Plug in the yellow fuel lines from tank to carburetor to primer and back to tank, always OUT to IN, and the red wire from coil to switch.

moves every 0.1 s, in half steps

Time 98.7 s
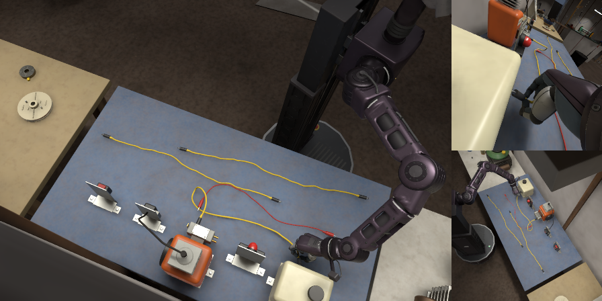C566 R566785290482596477418498557000t513530591i516545593m505537555r492535549l482535544e630703328

R500500500
hold
hold
hold
R503498510
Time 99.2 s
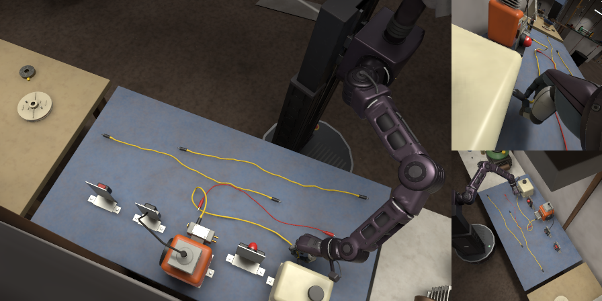C566 R566785289482596477418498557000t513530591i516544593m505537555r492535549l482535544e629703328

R503498518
R505498522
R507496522
R509490521
R507488522
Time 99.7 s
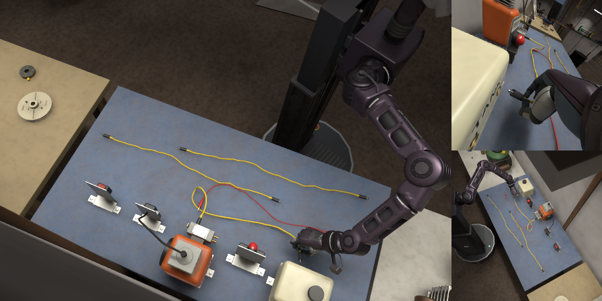C566 R567784295482596477418498557000t513530591i516544593m505537555r492535549l482535544e632701329

R505490514
hold
hold
hold
R498502500504496496500
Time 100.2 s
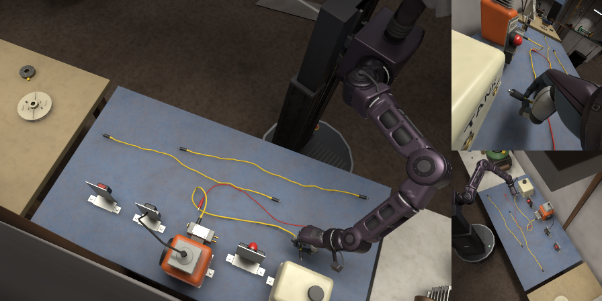C566 R568783295482596477418498557000t513530591i516544593m505537555r492535549l482535544e633699330

R496504496508490494500
R496506492510488493500
R496506492510488493500
R496504494508490496500
R496502494506494496500
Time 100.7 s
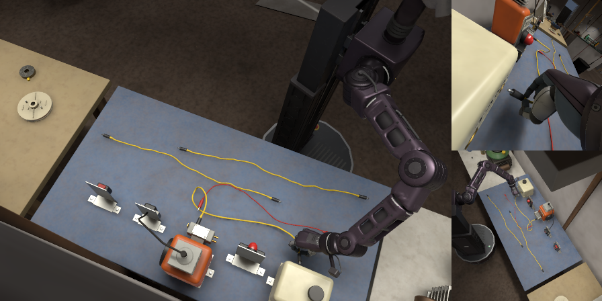C566 R567785293490598484413499549000t513530591i516544593m505537555r492535549l482535544e628699328

R498500494
R498500494500498500500
R498500496
R498498494500500500500
R498498494
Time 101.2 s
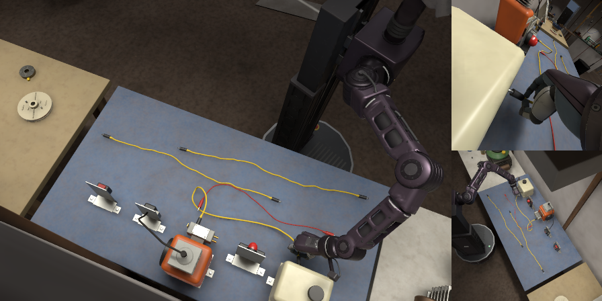C566 R566785291490598485412499548000t513530591i516544593m505537555r492535549l482535544e626700327

R498498494
R500498494
R500498494
R500498496
hold
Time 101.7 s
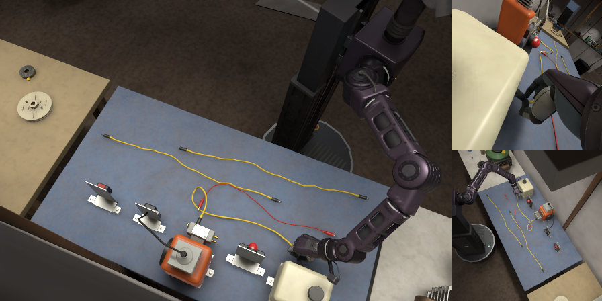C566 R566785290490598485412499548000t513530591i516544593m505537555r492535549l482535544e625701327

hold
hold
R503498510
R503498518
R505498522
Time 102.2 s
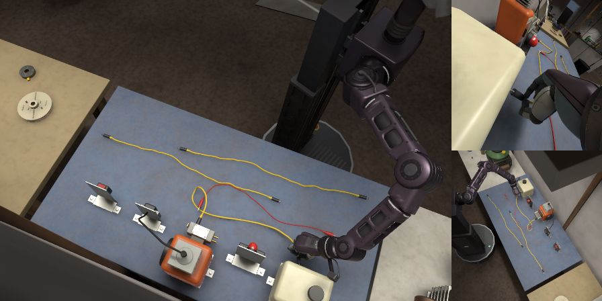C566 R566785292490598485412499548000t513530591i516544592m505537555r492535549l482535544e626700327

R507496522
R509492521
R507488520
R505490514
hold
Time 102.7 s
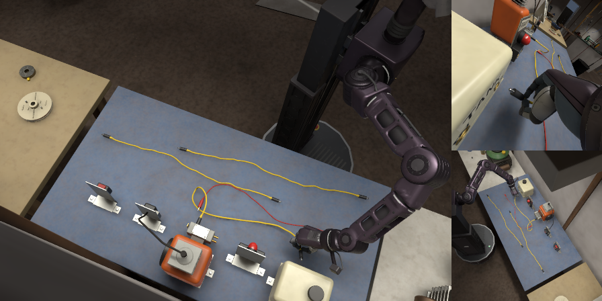C566 R568783296490598485412499548000t513530591i516544592m505537555r492535549l482535544e629697329

hold
hold
R498504496502498500500
R495510490502494500500
R493512488
R493508488500496498500
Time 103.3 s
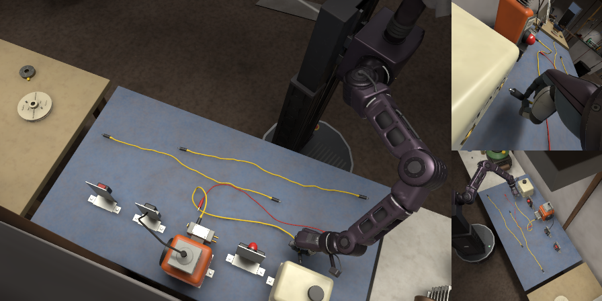C566 R567785294491599485411499546000t513530591i516544592m505537555r492535549l482535544e627699328

R496502492
R498498494
R498498496
R498498494
R500498494
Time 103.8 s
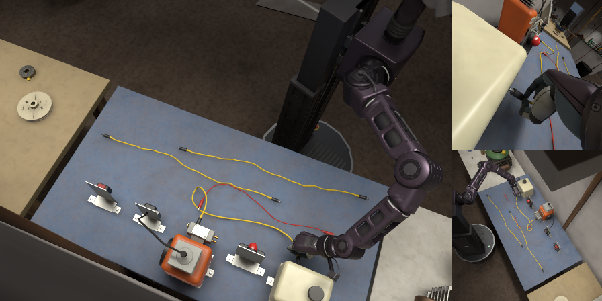C566 R566786291492599486411499545000t513530591i516544592m505537555r492535549l482535544e625700327

R500498494
R500500494
R500500494
hold
R500498500
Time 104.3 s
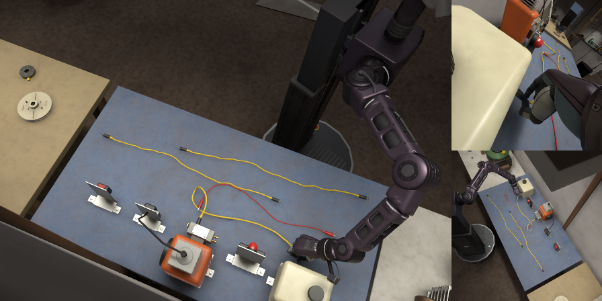C566 R565786289492599485410499545000t513530591i516544592m505537555r492535549l482535544e624701327

hold
hold
R500498504
R501498510
R503498518
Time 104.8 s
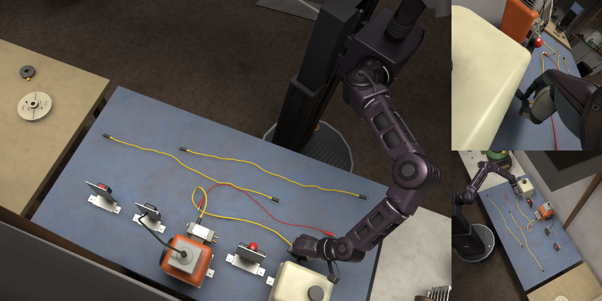C566 R565786290492599485410499545000t513530591i516544592m505537555r492535549l482535544e625700327

R505498522
R507496522
R509490521
R509488519
R505490514
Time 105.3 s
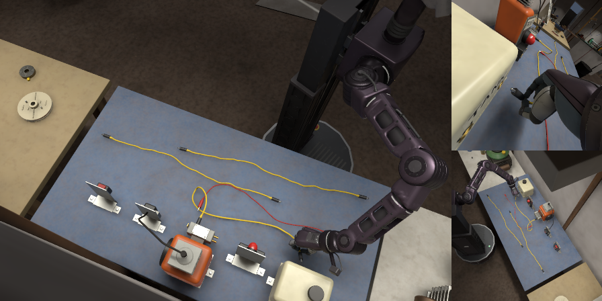C566 R567784295492599485410499544000t514530591i516544592m505537555r492535549l482535544e628697329

hold
hold
hold
R509500521t501506498i501495497
R516504537498500502500
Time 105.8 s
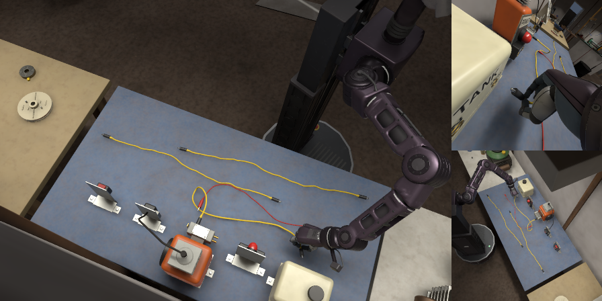C566 R569784298492599485410499545000t513530591i516544592m505537555r492535549l482535544e629696329

R516520535488500507500m500500499
R509538523479500511500t502506497r500500499
R505544512475500512500
R502544506475500512500
R500538504479500509500
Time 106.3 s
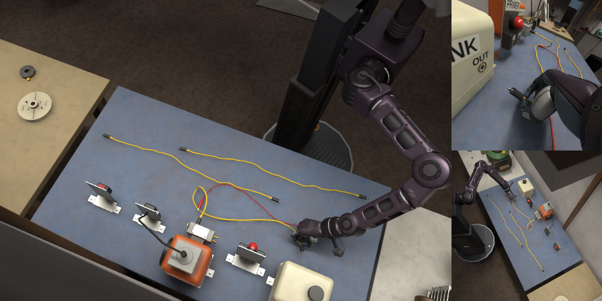C566 R570794302482593467410499545000t514530591i516544592m506537554r492535548l482535544e640706331

R500532504482500509500
R500522502486500507500
R500512502490500503500
R500506502t501504498i501498498m500500502r500500501l500499501
R500504502498500500500t501499499i500504499m500498504r500498503l500499502
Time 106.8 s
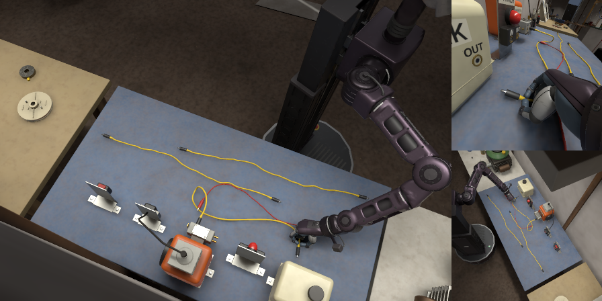C566 R570798302479588458410500545000t514530591i516545592m506537555r492535548l482534544e644715332

Rt500496500i499508500m500500505r500500505l500499505
Ri498508500m500500505r500499504l500500504
Rt500495501i499508501m500501505r500500503l500500503
Ri499504500m500500502r500500503
Rt500496500m500500502r500500504l500500501
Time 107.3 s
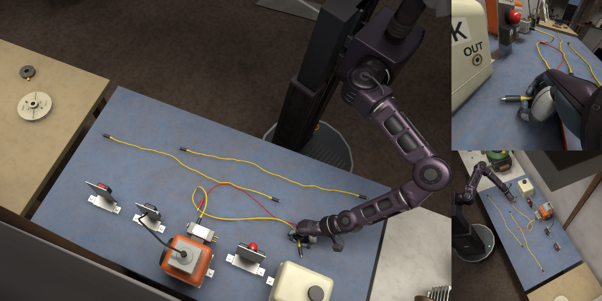C566 R570799302479588458411500545006t515526590i515554591m506537561r492534553l482534549e644715332

Rr500500504
Rr500500504
Rt500502499i500498499r500500501l501499501
Rt500507498i501494498m500500498r500500498l501499499
Rt501511496i502490496m500500497l501500498
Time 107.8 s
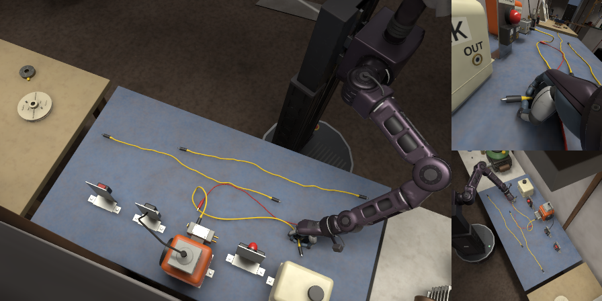C566 R570799302479588458411499545003t515528589i515551590m506537561r492533555l482533549e644715332

Rr500500497
R500500502t499496502i499504502m500500502r500501501l500500501
Rt499493504i498506503
Rt499490504i498508503
Rt500495502i499504501
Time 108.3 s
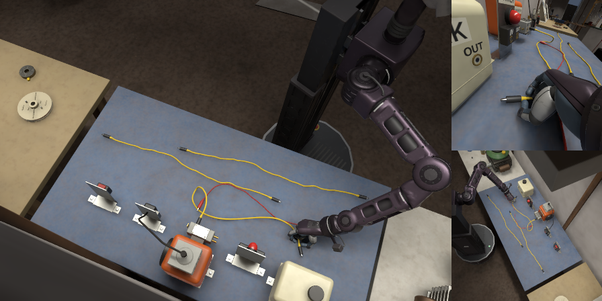C566 R570799302479588458410500545007t515526590i515554592m506537562r492534555l482533549e644715332

Rt500496501
Ri500502500
R500494502
R500476504502498500500r500500501
R498462508502492500500i500499500
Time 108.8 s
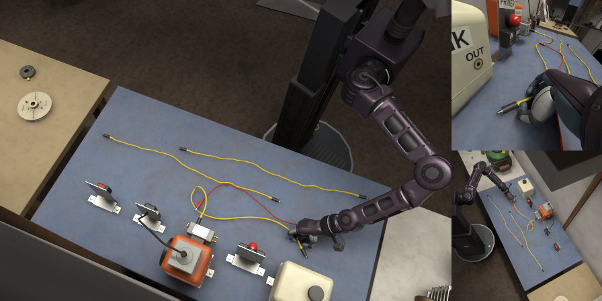C566 R570796302479589459410499543010t515523591i515556592m506537562r492534556l482533550e644713333

R499458518506482498500t500501500r500500499
R500462526510472495500t500501499r500500499
R500464528512466495500
R500468528512468497500
R502474526510472499500
